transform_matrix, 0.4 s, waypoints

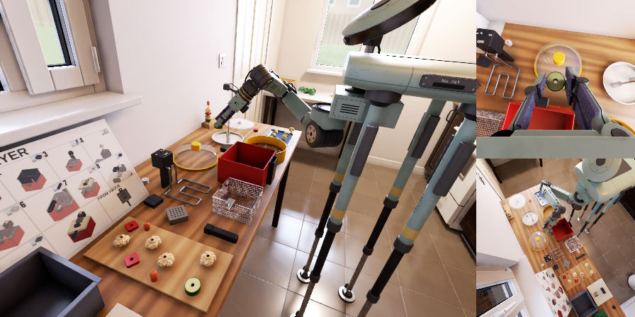R 637 90 215, 62 9 -78, 14 -99 0, 35. Base. Camera 248 925 546, 29 -83 -48, -93 -37 7
matrix: 0.774 0.140 0.618 0.637 0.106 -0.990 0.091 0.090 0.624 -0.005 -0.781 0.215; gripper: 0.035
base: 0.000 0.000 0.000

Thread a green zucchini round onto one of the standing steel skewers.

matrix: 0.779 -0.035 0.627 0.654 -0.026 -0.999 -0.024 -0.026 0.627 0.002 -0.779 0.231; gripper: 0.033
